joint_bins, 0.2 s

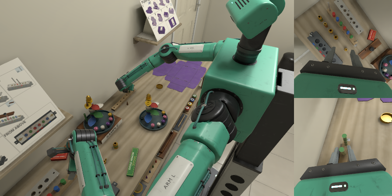R joints 75 6 -124 46 63 -79 -49, 744 -229 61, 21 -68 -71, -95 -30 0, 28. L joints 53 83 -66 118 55 -75 -100, 514 515 254, 33 27 -90, 65 -76 1, 51. Torso joints 777. Base. Camera 72 670 975, 37 -64 -67, -87 -49 0

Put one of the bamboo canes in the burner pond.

127 127 128 126 128 128 127 56 128 128 128 128 128 128 128 118 128 128 128 128
